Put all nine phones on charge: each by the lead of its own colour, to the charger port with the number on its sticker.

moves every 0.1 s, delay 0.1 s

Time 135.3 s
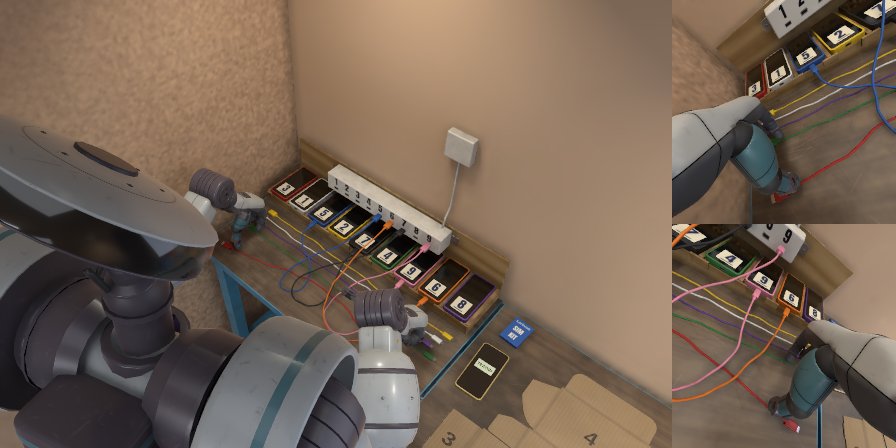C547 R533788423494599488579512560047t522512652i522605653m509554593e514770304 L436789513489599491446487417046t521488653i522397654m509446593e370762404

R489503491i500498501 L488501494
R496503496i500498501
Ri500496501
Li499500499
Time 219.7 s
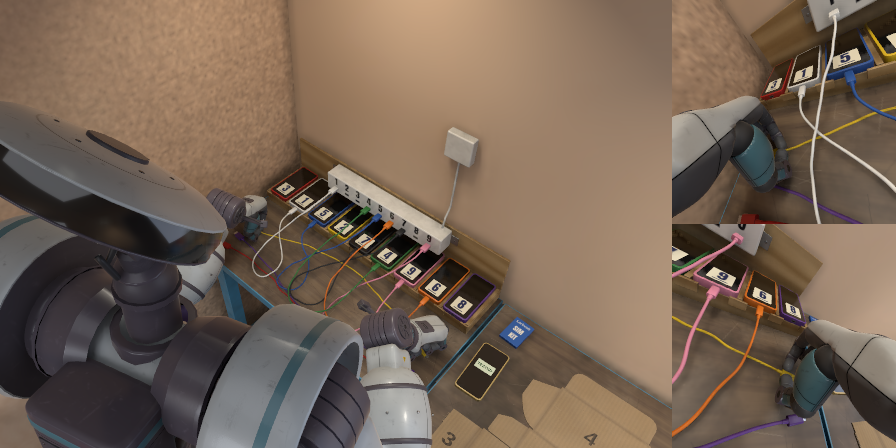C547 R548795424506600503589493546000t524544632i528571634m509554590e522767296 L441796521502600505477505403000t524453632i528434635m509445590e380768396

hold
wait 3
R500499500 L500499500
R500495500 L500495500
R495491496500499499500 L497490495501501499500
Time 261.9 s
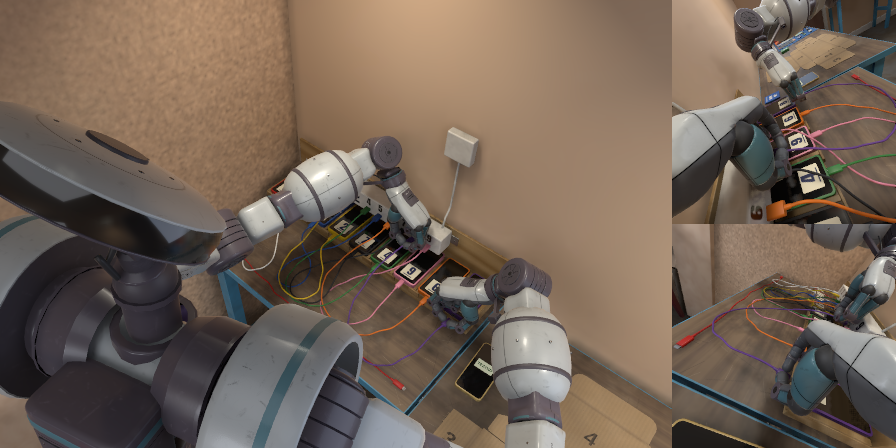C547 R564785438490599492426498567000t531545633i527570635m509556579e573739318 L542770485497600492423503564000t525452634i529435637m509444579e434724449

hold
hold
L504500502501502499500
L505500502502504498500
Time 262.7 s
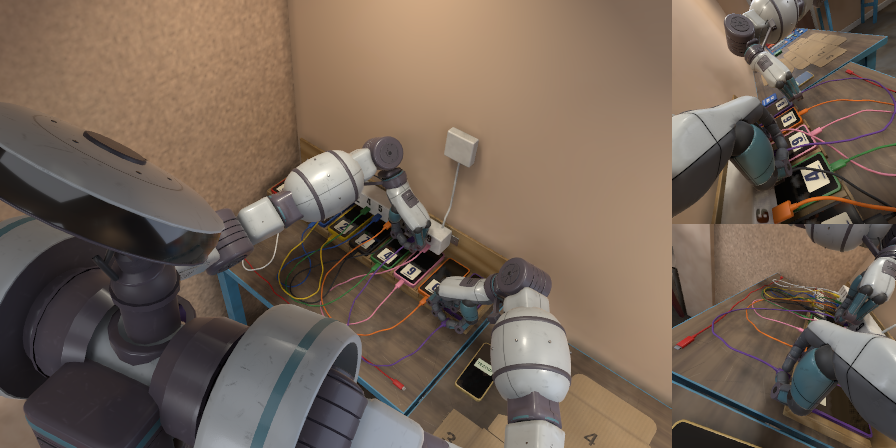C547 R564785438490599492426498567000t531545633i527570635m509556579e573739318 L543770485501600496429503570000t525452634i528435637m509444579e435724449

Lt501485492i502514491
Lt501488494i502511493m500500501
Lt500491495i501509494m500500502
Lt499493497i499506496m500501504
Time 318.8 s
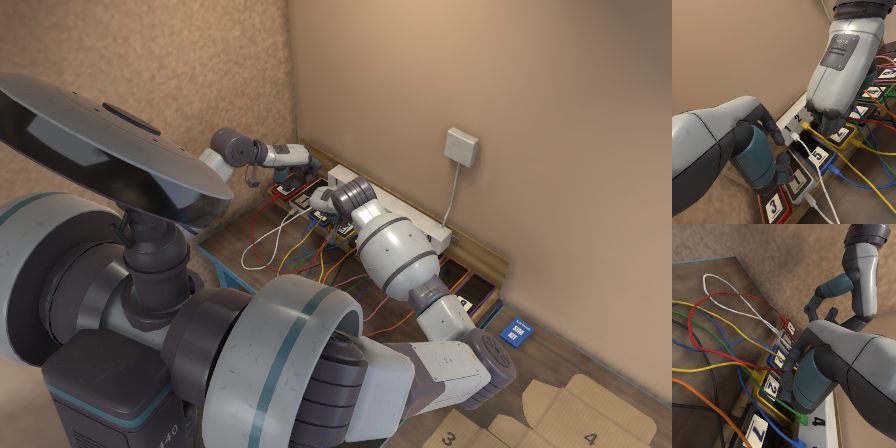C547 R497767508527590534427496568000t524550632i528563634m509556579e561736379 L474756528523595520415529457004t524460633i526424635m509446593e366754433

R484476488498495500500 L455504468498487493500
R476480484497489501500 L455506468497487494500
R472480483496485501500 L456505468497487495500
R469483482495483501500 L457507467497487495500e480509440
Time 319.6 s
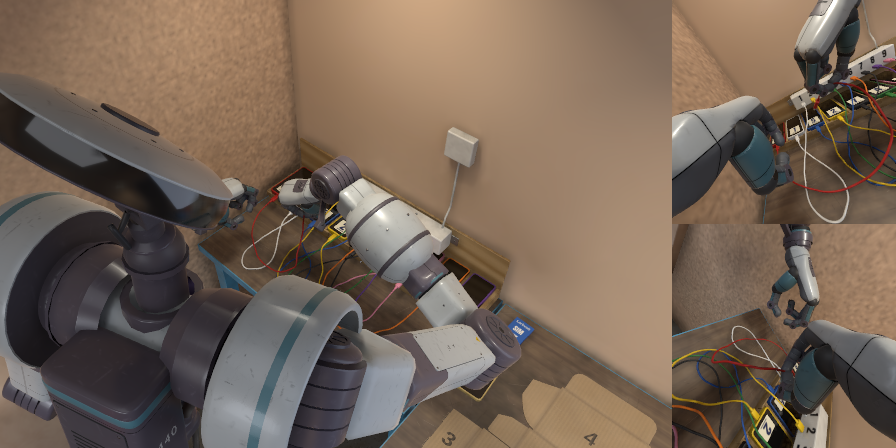C547 R477751495515593533409499542000t524550632i528563634m509556579e563729386 L436760501530592523444537426004t524460633i526424635m509446593e345763384

R461508499498482499500 L461514464497490500500
R460511503499482498500 L461513465497490500500
R461517504499483498500 L461515465497490501500
R461516506500483498500 L463513466498490500500
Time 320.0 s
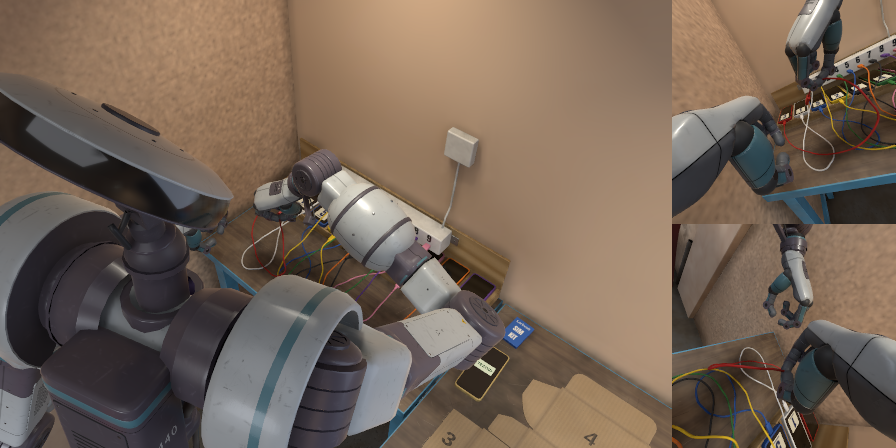C547 R460754494508594533401503517000t524550632i528563634m509556579e556727395 L419766486527593524456535417004t524460633i526424635m509446593e341761357

R461517505500483498500 L469511472498492500500
R461517505500483498500 L476509479498494500500e502490463
R461517506500483498500 L487505489
R462516506500484498500 L495502496
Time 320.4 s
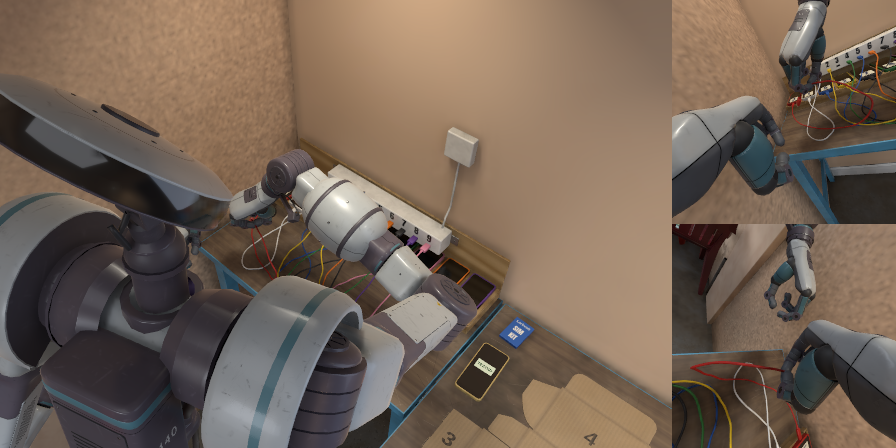C547 R444761496503594534401506492000t524550632i528563634m509556579e544727406 L405770474525594525467532411004t524460633i526424635m509446593e340755336

R467513505500487498500
R475511503500490498500
R487506501500494499500
L501500500
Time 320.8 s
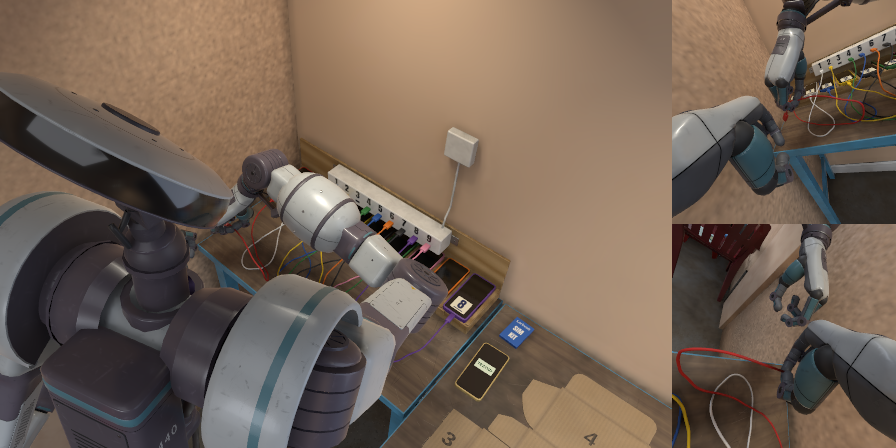C547 R430767498499594534404509472000t524550632i528563634m509556579e532726414 L403771473524594525467532411004t524460633i526424635m509446593e340755335

hold
R500499500
hold
hold
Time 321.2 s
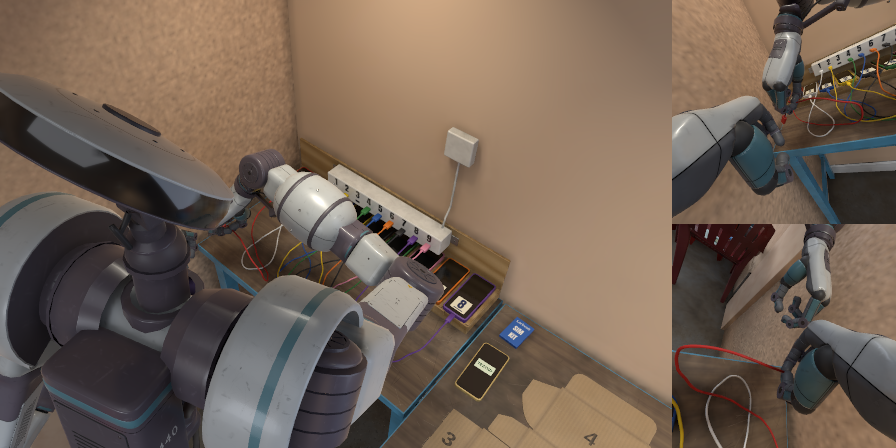C547 R429768498499594534405510470000t524550632i528563634m509556579e531726415 L404771473524594525467532411004t524460633i526424635m509446593e340755335

hold
hold
hold
hold
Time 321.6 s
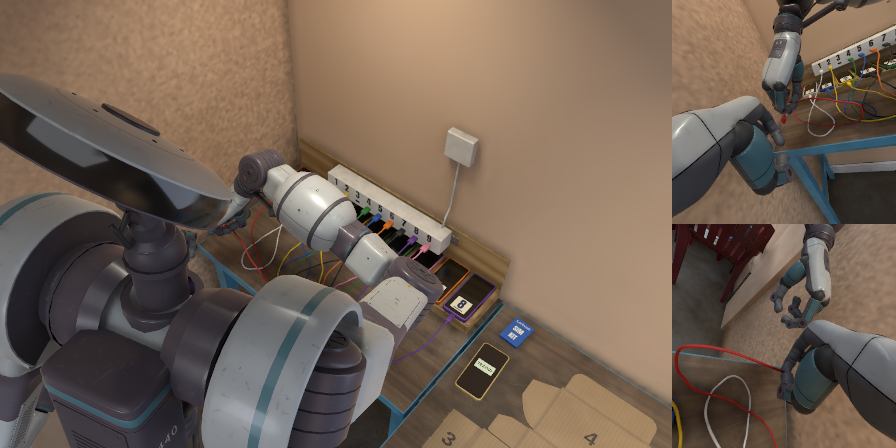C547 R429768498499594534405510470000t524550632i528563634m509556579e531726415 L404771473524594525467532411004t524460633i526424635m509446593e340755335

hold
R499499499
hold
hold
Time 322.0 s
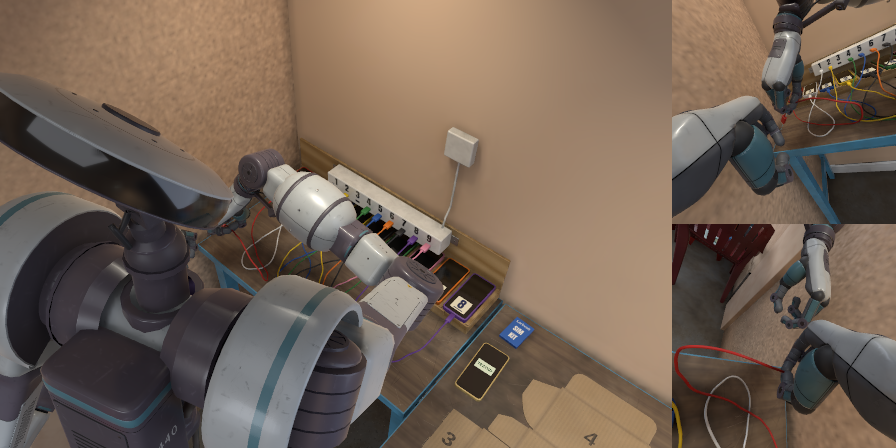C547 R428767498499594534405510470000t524550632i528563634m509556579e531726415 L404771473524594525467532411004t524460633i526424635m509446593e340755335

hold
R501509500498496501500
R502518500497492502500
R502524500496490503500
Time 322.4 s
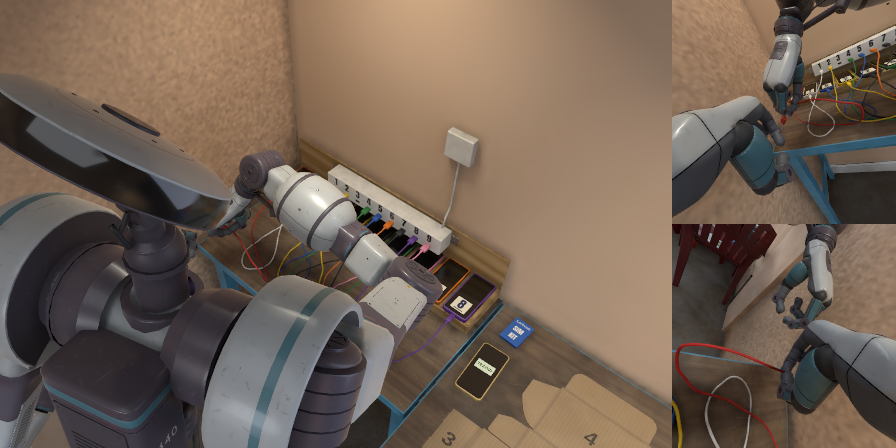C547 R429770498497595532406508466000t524550632i528563634m509556579e531726415 L404771473524594525467532411004t524460633i526424635m509446593e340755335

R503525500496490503500
R504525499496491502500 L500500500500499500500
R503523499496493502500
R503519498498495501500 L500500500500500500500
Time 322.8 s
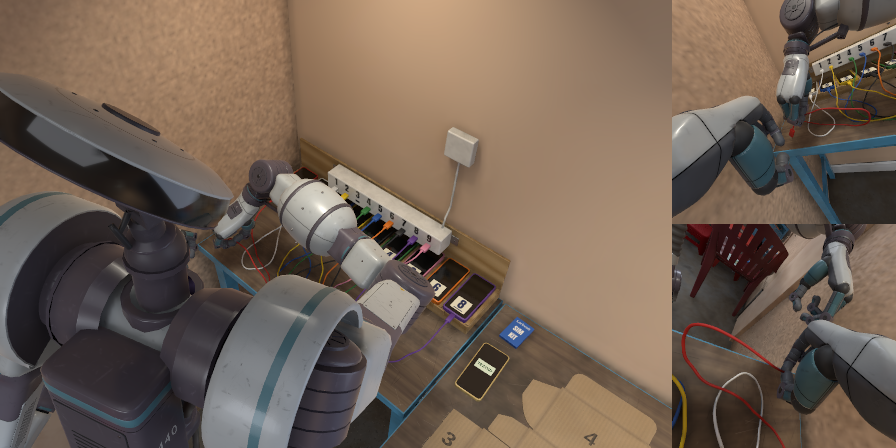C547 R430780498489596525412502453000t524550632i528563634m509556579e527728414 L404771473524594525468532411004t524460633i526424635m509446593e340755335

R505518496 L500500500
R505516496
R505515496
R504513496
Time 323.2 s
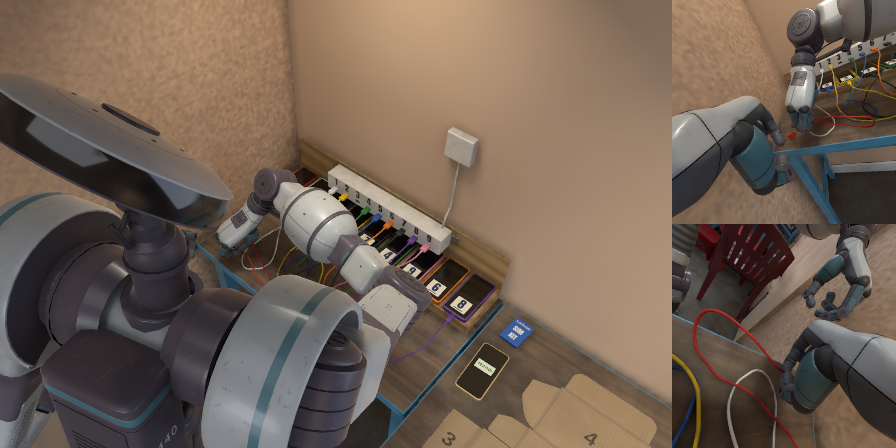C547 R431788496488596524413501451000t524550632i528563634m509556579e526731413 L404771473524594525468532411004t524460633i526424635m509446593e340755335

R503513497
R502512498
R502512498
hold
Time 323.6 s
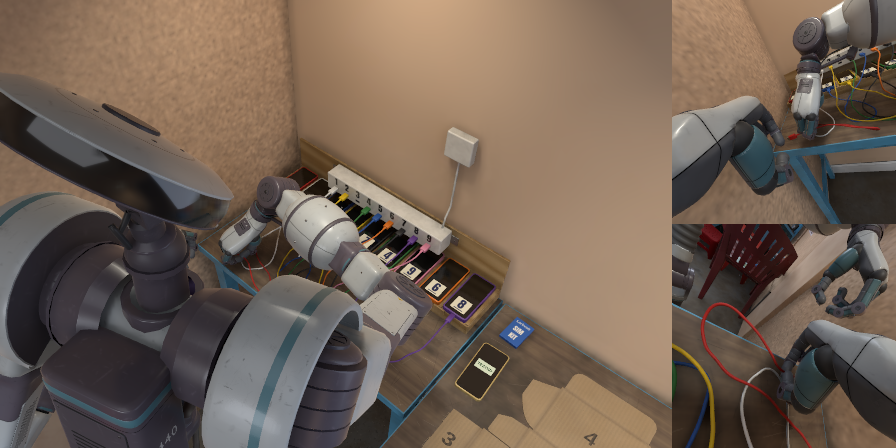C547 R433793495488596524413501451000t524550632i528563634m509556579e526733411 L404771473524594525468532411004t524460633i526424635m509446593e340755335

hold
R500500500
hold
hold
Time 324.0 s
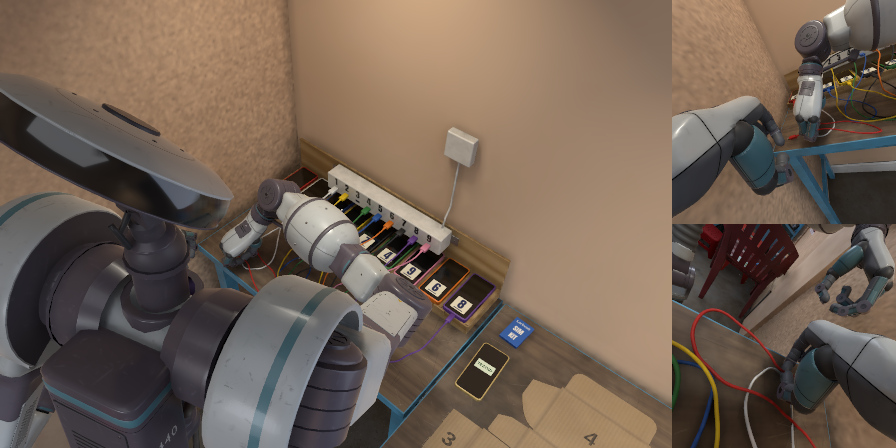C547 R433794494488596524413501451000t524550632i528563634m509556579e526733410 L404771473524594525468532411004t524460633i526424635m509446593e340755335

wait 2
Rt504520488 Lt501501500i500498500
R500501500t503512493i503489492m500500502 Lt500503500i499497500
Rt501495499i500507498m500499509 Li500497500
R500501500t500483503i497520501m500499507 Lt500502500i500498500
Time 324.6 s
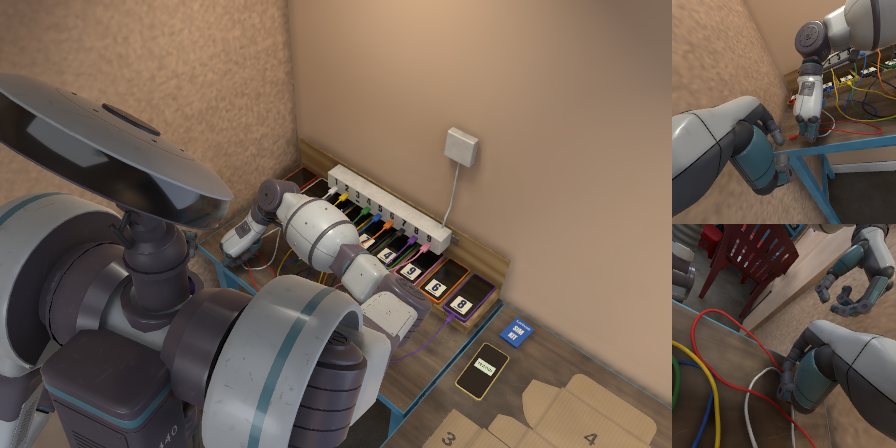C547 R433795494488596524413502451000t524550632i528563634m509556579e526734410 L404771473524594525468532411006t524461633i526423635m509446593e340755335

Rt500481503i497522502m500499510
Rt500484502i498516502
Rt500495500i499505500m500500505
Ri500499500
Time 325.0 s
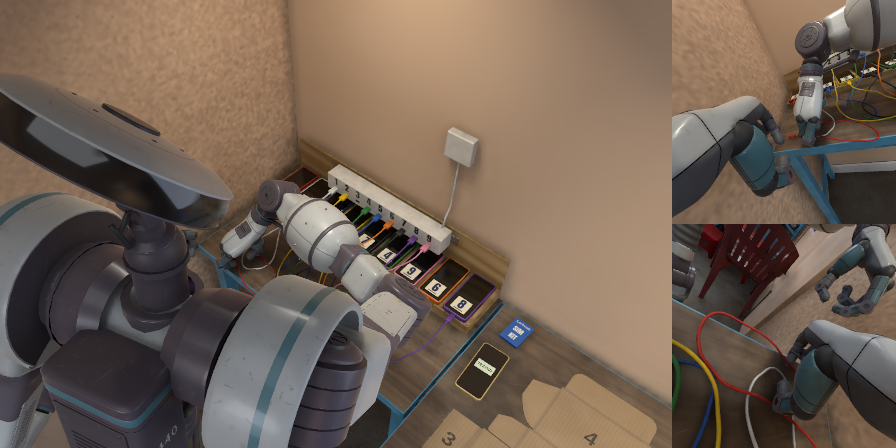C547 R433795494488596524413501451017t524532634i525585635m509554591e526734410 L404771473524594525468532411009t524462633i526421635m509446593e340755335

hold
Ri500499500
hold
R500498500
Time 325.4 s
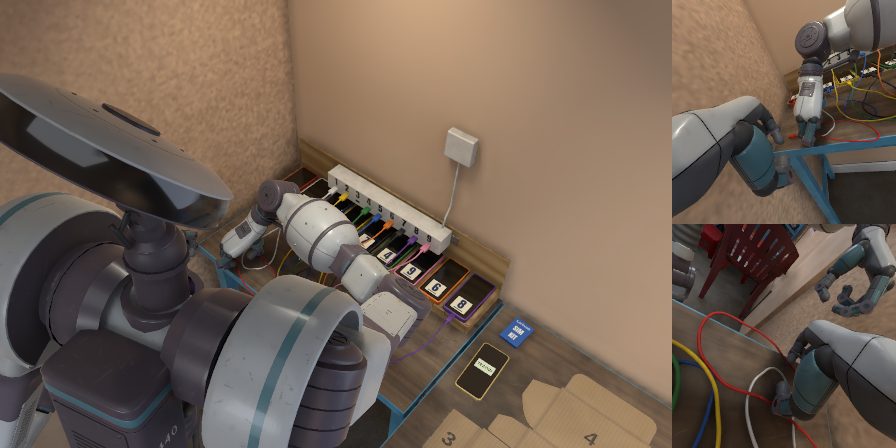C547 R433795494488596524413501451017t524532634i525584635m509554593e526734410 L404771473524594525468532411009t524462633i526421635m509446593e340755335

R500490500
R501480501e506491505
R501474500e508489506
R502473499e508490504
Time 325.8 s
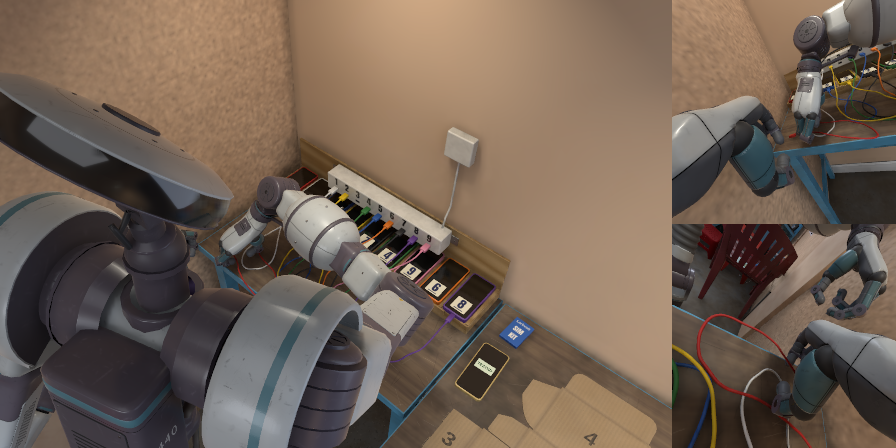C547 R433791495488596524413502451018t524531634i525585635m509554593e527732411 L404771473524594525468532411009t524462633i526421635m509446593e340755335

R507472497499504500500e514494499
R513469494499509500500e522495494
R520473490498513500500
R526476488499517500500
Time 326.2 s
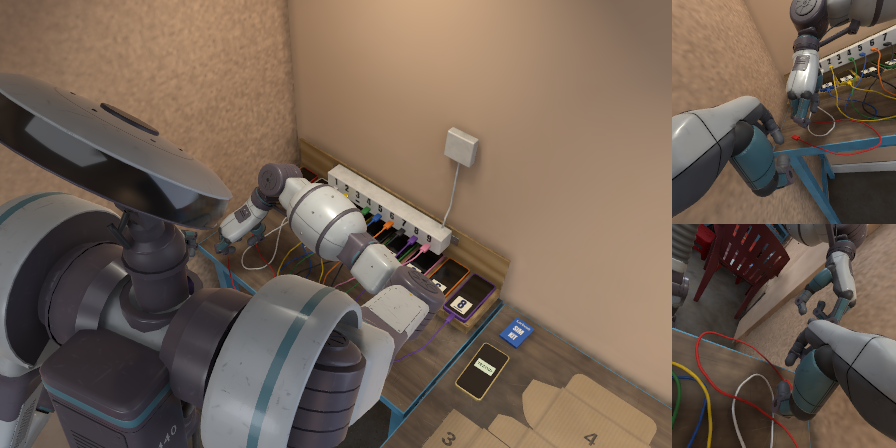C547 R436778493490596524410501456018t524532634i525585635m509554593e534729410 L404771473524594525468532411009t524462633i526421635m509446593e340755334

R529478487499518500500
R529479486498518500500
R529480486498519500500
R531481487499519500500
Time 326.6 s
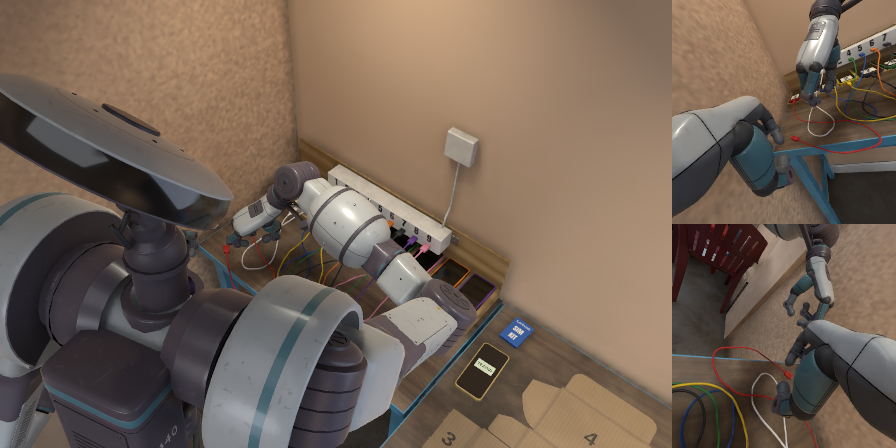C547 R447768488496597525402501481018t524531634i525585635m509554593e548729401 L404771473524594525468532411009t524462633i526421635m509446593e340755334

R535483487499518501500
R540486488499518502500 L501500501
R544490488500519503500 L506503508498502503500
R548492489500519503500 L511506518495505507500
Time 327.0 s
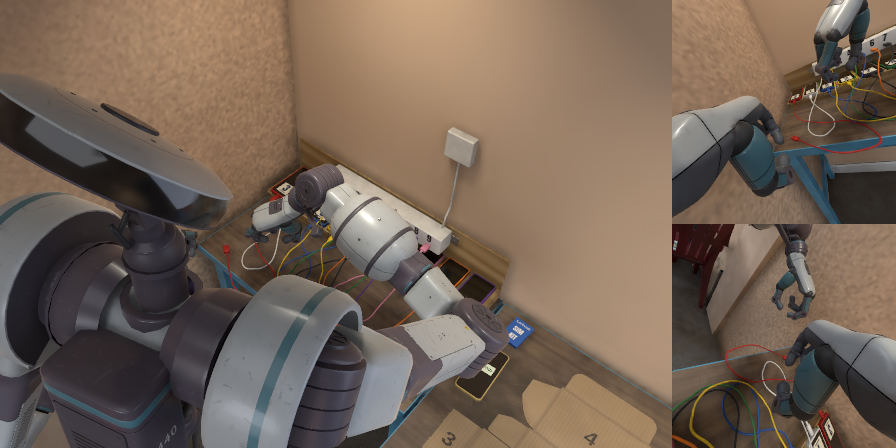C547 R462761482501597524400499509018t524532634i525585635m509554593e560729389 L404771473524594525468532411009t524462633i526421635m509446593e340755335

R551495490500518504500 L516509527493507510500
R552496490501518505500 L519512532491508511500
R553496489501518505500 L520514534491509511500
R553495489501518504500 L518515533492508511500
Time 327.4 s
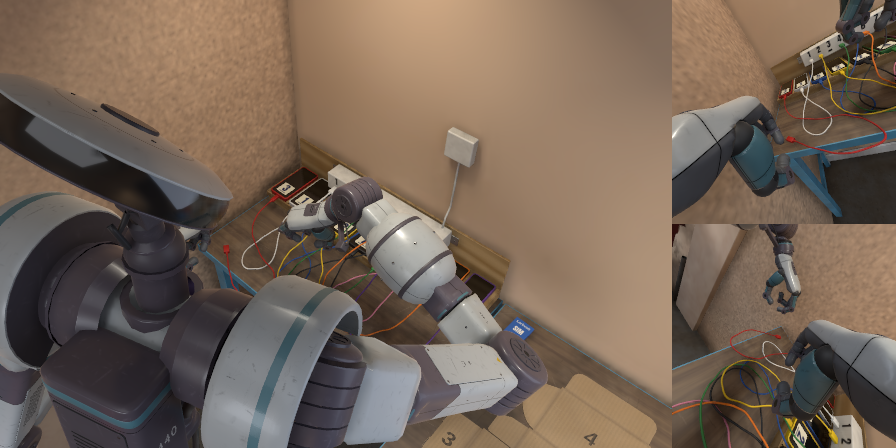C547 R483758477502597524407493536018t524532634i525585635m509554593e573729370 L410775483514598514456519412009t524462633i526421635m509446593e338760357

R553496489501518504500 L515518528495505508500e510505549
R553496489501518505500 L512520523497503504500e513505529
R554497491503517505500 L510521518
R554498495505517504500 L507518514
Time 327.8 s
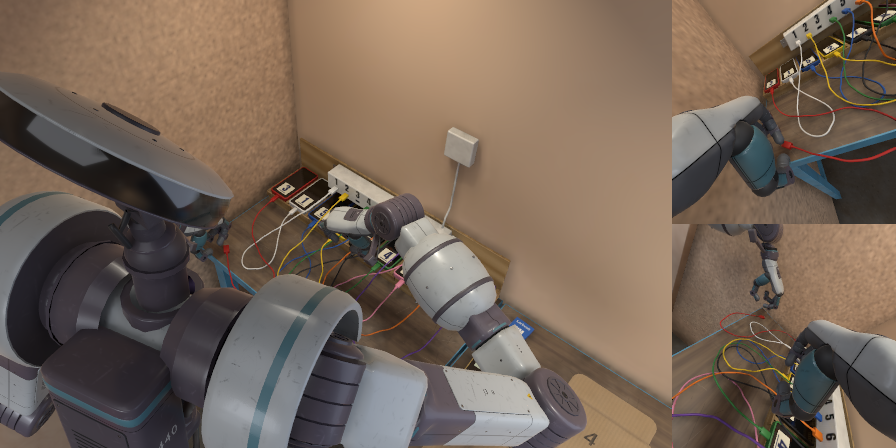C547 R506756473501597525420486559018t524531634i525585635m509554593e582726350 L416783494503600504447505415009t524462633i526421635m509446593e341762379

R554503499507516504500 L504513507
R554504503509515503500
R554505505510514503500
R552505506510514503500
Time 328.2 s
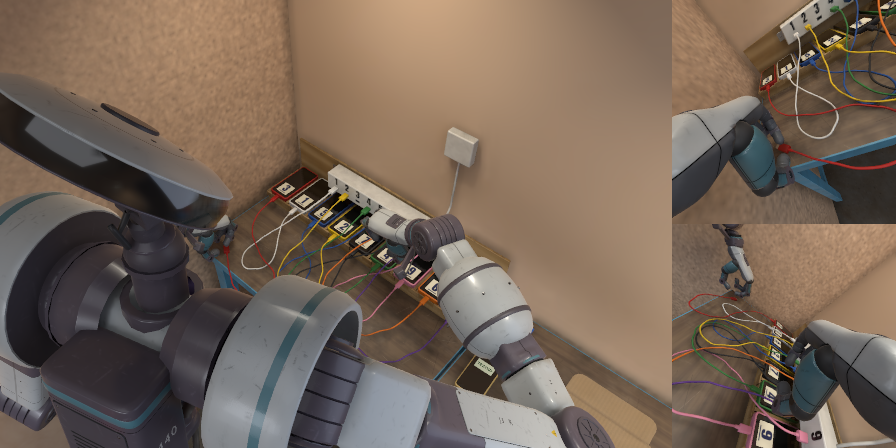C547 R529755472502594534437475574018t524531634i525585635m509554593e587722332 L418788498504600504447505416009t524462633i526421635m509446593e343763382

R544505505509512502500
R533504504507509501500
R518503502504505500500
R506501501502502500500
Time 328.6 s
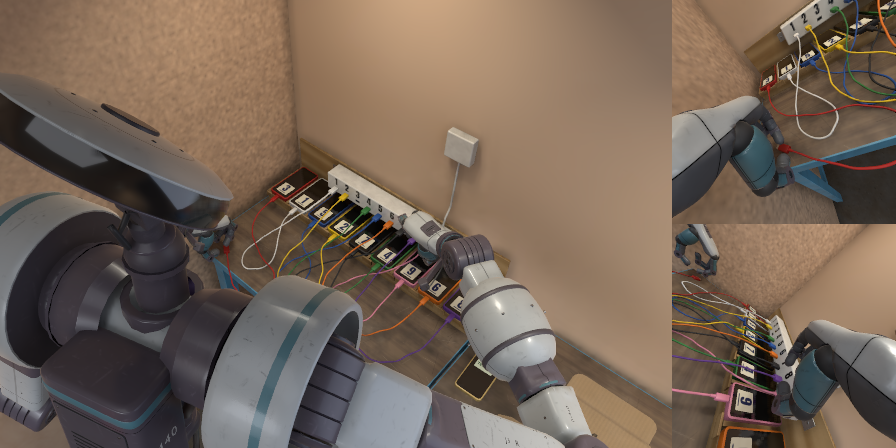C547 R548757475505589545451463579018t524531634i525585635m509554593e588722321 L418788498504600505447506416009t524462633i526421635m509446593e343763381

hold
hold
hold
hold
L502503501500505500500
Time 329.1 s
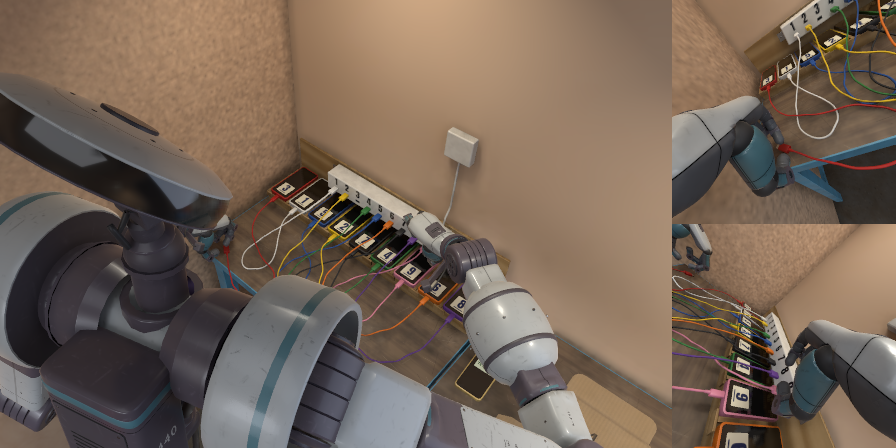C547 R549757475505589546453461579018t524531634i525585635m509554593e587722320 L418788498504600505447506416009t524462633i526421635m509446593e343763381

L503506502500510500500
L504509504500514500500
L505510504500516500500
L505510503499515500500
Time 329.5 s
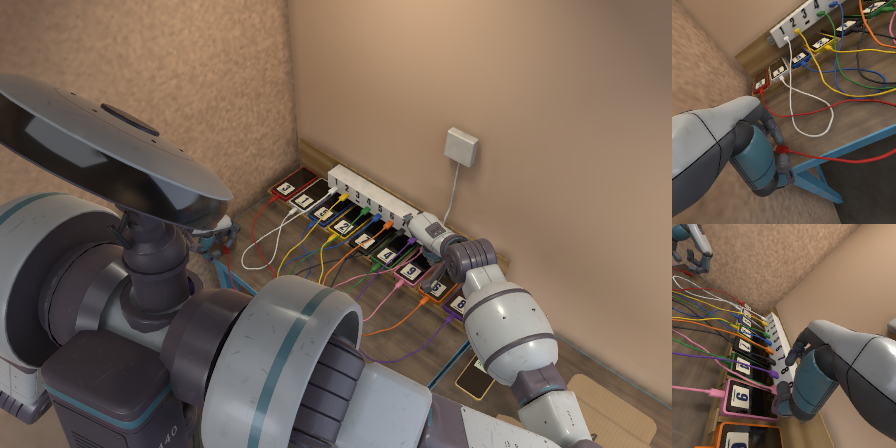C547 R549757475505588546453461579018t524531634i525585635m509554593e587722320 L420790499504600504437506423009t524462633i526421635m509446593e339760385

L504510502499511499500
L502510501500507499500
L500510501
L500506500
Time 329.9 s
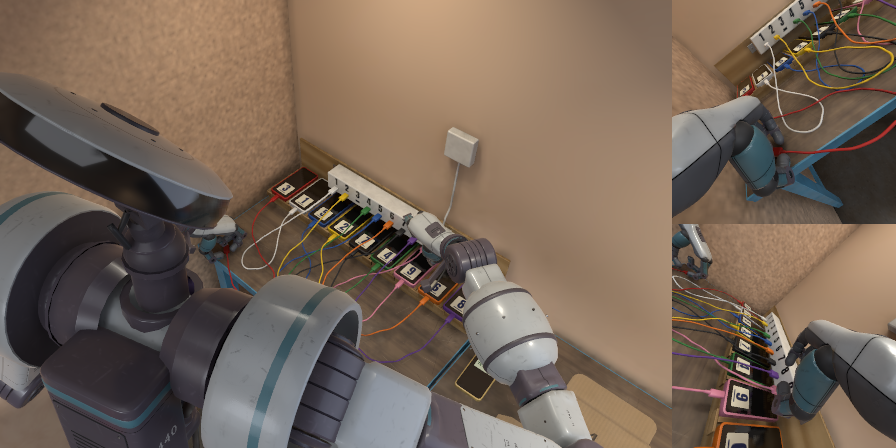C547 R549757475505589546453461579018t524531634i525585635m509554593e587722320 L421795500504600503424505435009t524462633i526421635m509446593e334757391

L501503499
hold
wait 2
Lt501498500i500502500
Lt500495500i500505500
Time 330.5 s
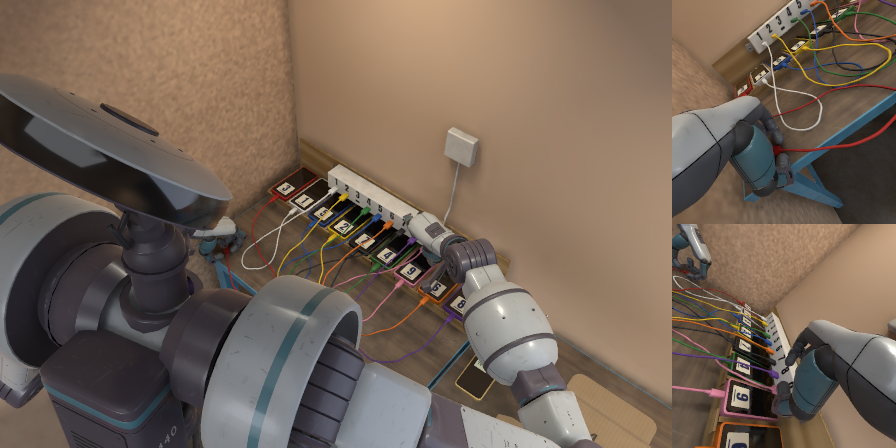C547 R549757475505589546453461579018t524531634i525585635m509554593e587722320 L421796500505600503424506435008t524462633i526421635m509446593e334757391

hold
Lt500497501i500504501
Lt500498501i500504501
Li500504501
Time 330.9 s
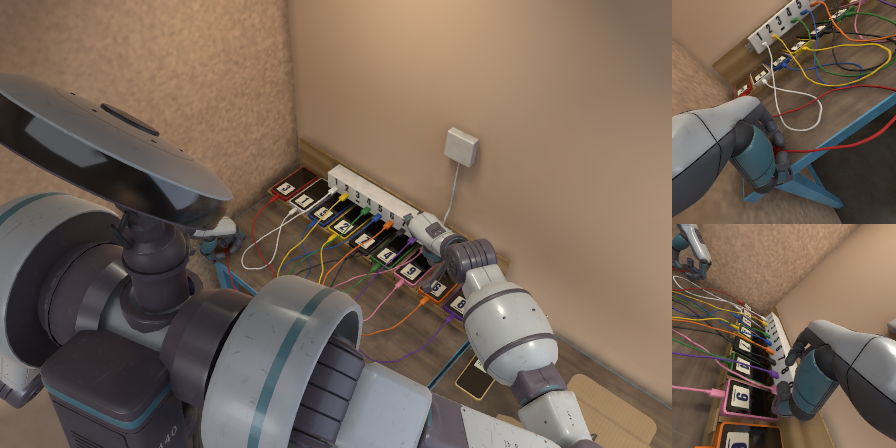C547 R549757475505589546453461579018t524531634i525585635m509554593e587722320 L421796500505600503424506435001t524458633i527426635m509446593e334757391

Lt500497500i500505500
Lt501496500i501505500
Lt501498499i501502499
Lt501498499i501502499m500500498
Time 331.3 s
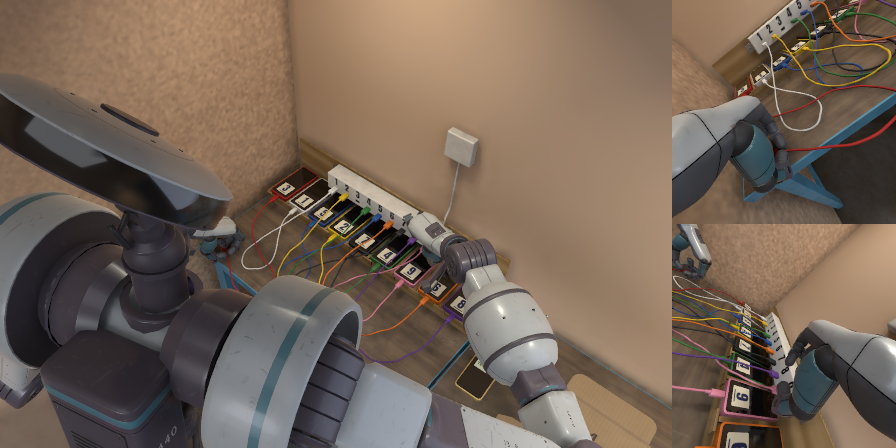C547 R549757475505589546453461579018t524531634i525585635m509554593e587722320 L421796500505600503424506435000t524455633i528432635m509446593e334757391

Lt500497499i500503499m500500497
Lm500500496
Lm500500497
hold
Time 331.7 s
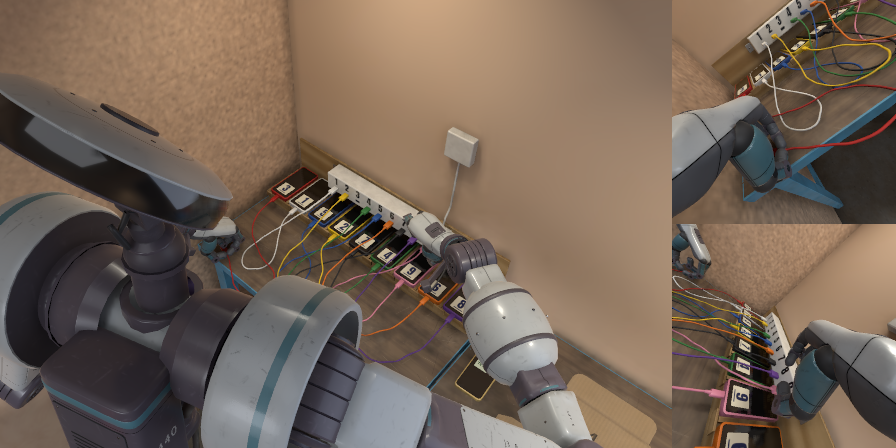C547 R549757475505588546453461579018t524531634i525585635m509554593e587722320 L421796500505600503424506435000t524453632i528433634m509445589e334757391

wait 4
L500501500
L501497499
L501492499
L503483498i500502499
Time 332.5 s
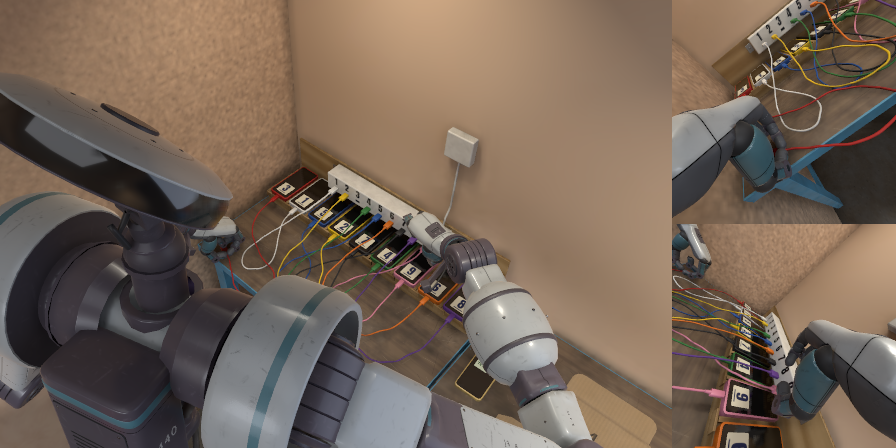C547 R549757475505589546453461579018t524531634i525585635m509554593e587722320 L422795500505600503424506435000t524453632i528433635m509445588e334757391

L506474495t501498499e501500504
L509465491m500500499e502500506
L510461490m500500498e501499508
L509465491e501498510
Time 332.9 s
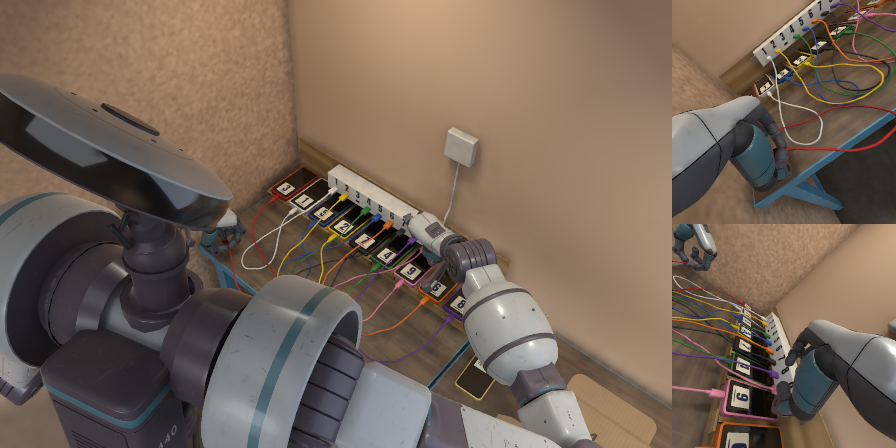C547 R549757475505589546453461579018t524531634i525585635m509554593e587722320 L424783497505600504424506435000t524453632i528433635m509445588e334756393

L507475493e501499508
L504487496
hold
Lm500500499
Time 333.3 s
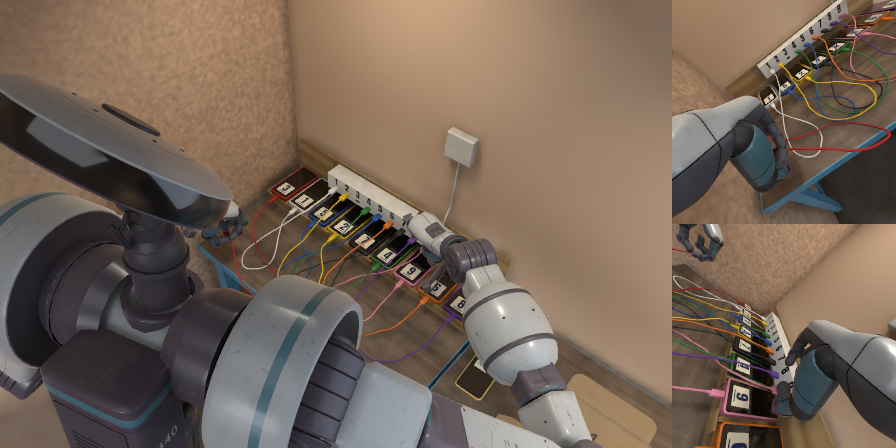C547 R549757475505589546453461579018t524531634i525585635m509554593e587722320 L427774495505600504424506435000t524453632i528433635m509445586e334756395

hold
hold
L501487497
L507475495501501500500
L525477497503504498500
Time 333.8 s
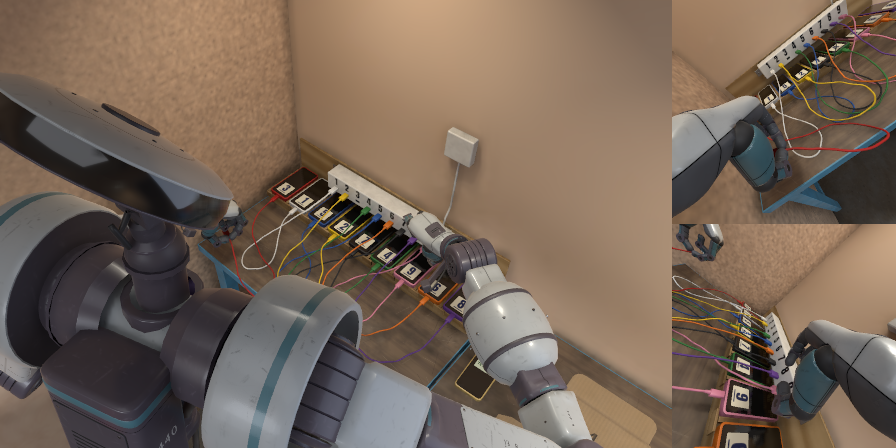C547 R549757475505589546453461579018t524531634i525585635m509554593e587722320 L427772494505600503424506435000t524453632i528433635m509445586e334756396

L544488500504506497500
L555493503504506497500e535512519
L557493504505506497500e538512519
L555494504505509497500e535508521
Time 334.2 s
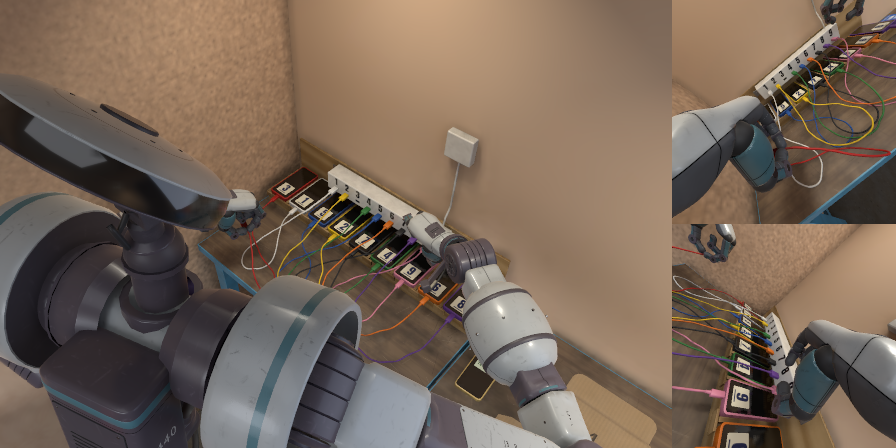C547 R549757475505589546453462579018t524531634i525585635m509554593e587722320 L443765494508599508420511441000t524453632i528433635m509445585e343758404

L552496504505512498500e530504524
L545496506504515499500e523498528
L537497507503518500500m500500501e516493531
L529498509503519500500
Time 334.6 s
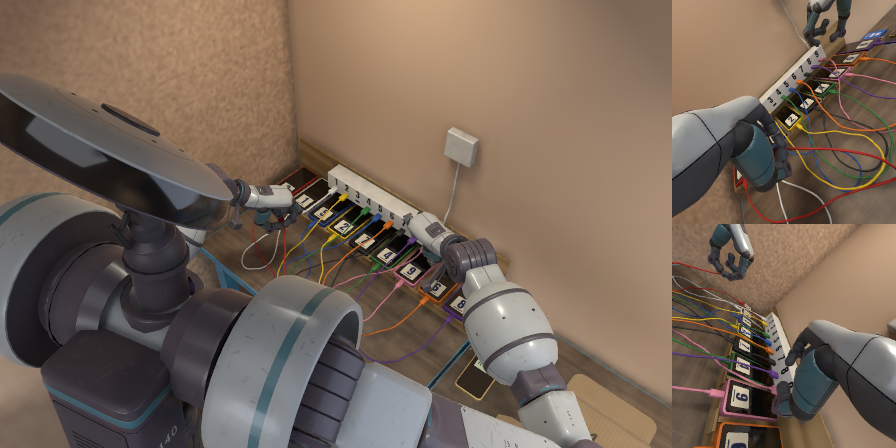C547 R549757475505588546453461579018t524531634i525585635m509554593e587722320 L465763496512598513412517456000t524453632i528433635m509445585e356760414

L524500509502520501500m500500502
L521500508502520501500
L519499508502519501500
L517500508502519502500
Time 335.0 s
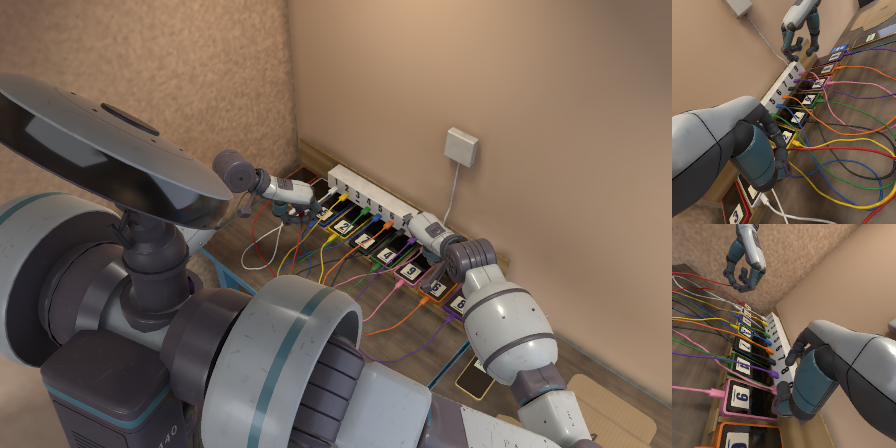C547 R549757475505589546453462579018t524531634i525585635m509554593e587722320 L477762500514598514403516484000t524453632i528433635m509446587e361755428

L516500509501519502500
L516500509501519502500
L515500508501519503500
L515500508502519503500t500498500e522488524
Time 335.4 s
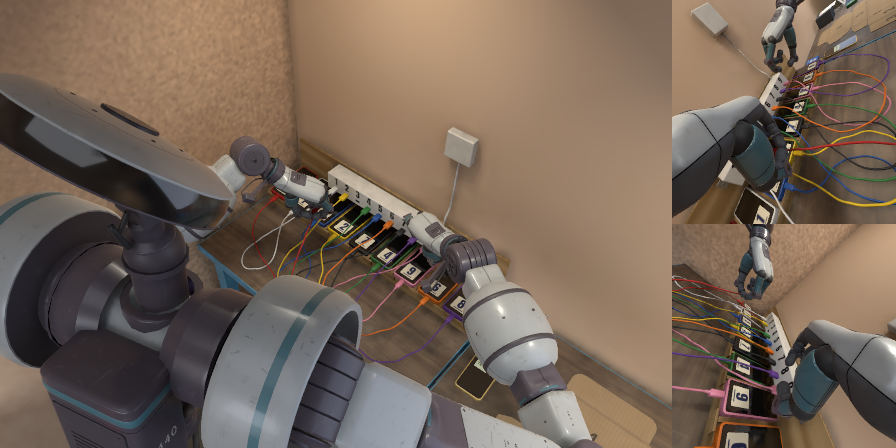C547 R549757475505589546453462579018t524531634i525585635m509554593e587722320 L484762503514598512402513512000t525452632i528433635m509445587e367749440

R500500500 L515500508501519502500
L516501508501519503500
L516501510501519503500
L518503511500519504500i500503499
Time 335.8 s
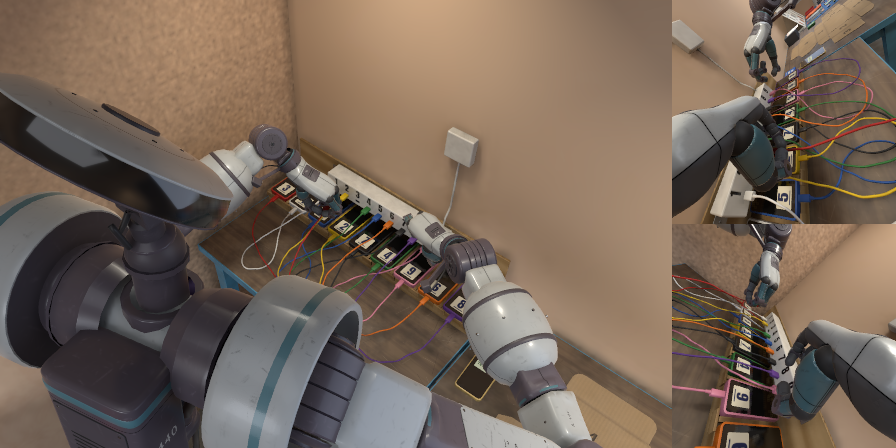C547 R549757475505589546453462579018t524531634i525585635m509554593e587722321 L491762507514598511409508540000t524452632i528433635m509445587e376743451

L519507513498518505500
L521513517496513507500
L522520519493508508500
L518517517495503506500
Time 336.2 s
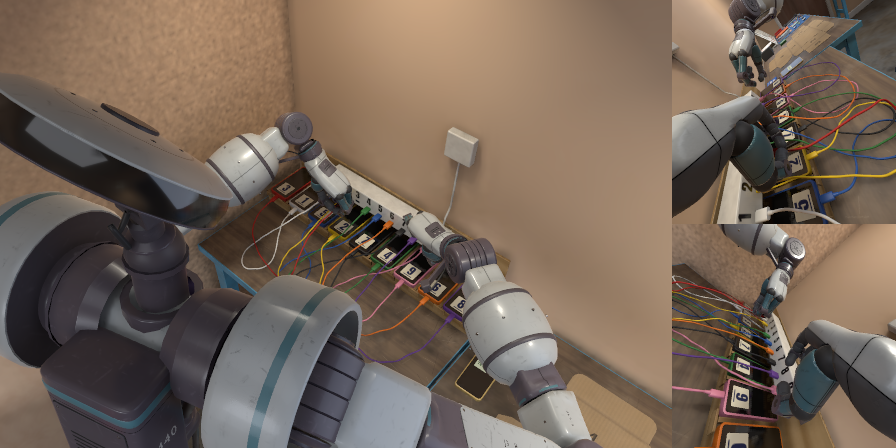C547 R549757475506589546453462579018t524531634i525585635m509554593e587722321 L499766512509599506421504561000t524452633i528433635m509445587e391735461

L512510512498501503500
L505504506
Lt500497499
hold
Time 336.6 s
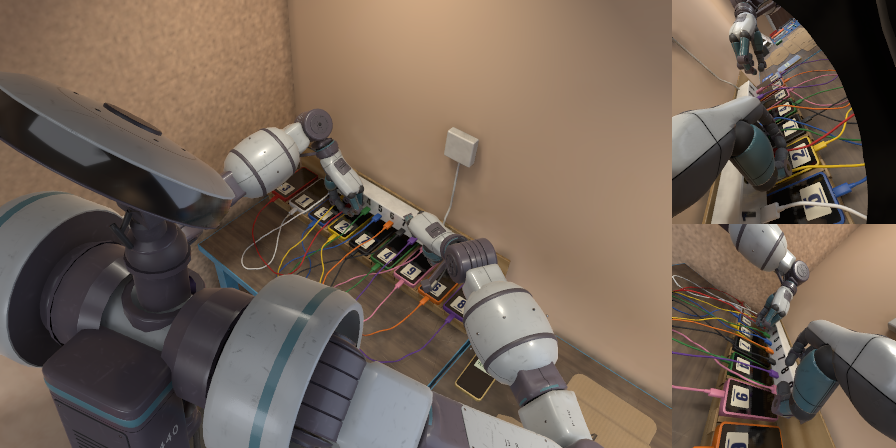C547 R549757475505589546453462579018t524531634i525585635m509554593e587722321 L504771517503600500423502564000t524452633i528433635m509445587e403729465

Lm500500499
Li501504498m500500498
Lt501496499m500500497
Lt501496498i501505497m500500497
